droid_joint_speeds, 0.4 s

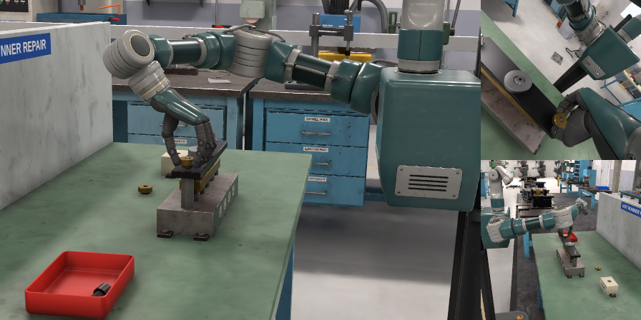R joints 104 14 -96 76 134 -114 -125, 462 5 145, -1 1 -100, -98 -22 1, 24, tips 15 28 124, 21 66 125, 4 67 125, -12 62 122, -28 64 110. Torso joints 574. Base. Camera 172 1201 450, 15 -96 -24, -99 -16 2

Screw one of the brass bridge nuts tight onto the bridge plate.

[0.03, 0.36, -0.05, 0.21, 0.28, 0.70, 1.08, 0.90, 0.000, 0.000, 0.000, 0.000, 0.000, 0.000, 0.000, 0.000, 0.000, 0.000, 0.000, 0.000, 0.000, 0.000, 0.000, 0.000, 0.000, 0.000, 0.000]
